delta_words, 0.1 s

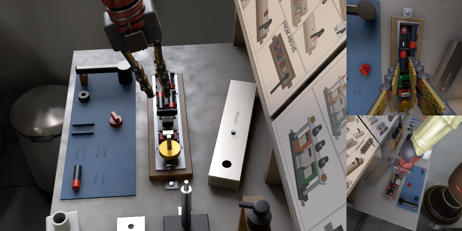R -47 632 691, 23 97 2, 96 -23 16, 20. Camera 707, -1 72 69, 100 2 0

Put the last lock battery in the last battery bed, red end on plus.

R left 16 up 2 near 19 tipnear 4 ccw 18
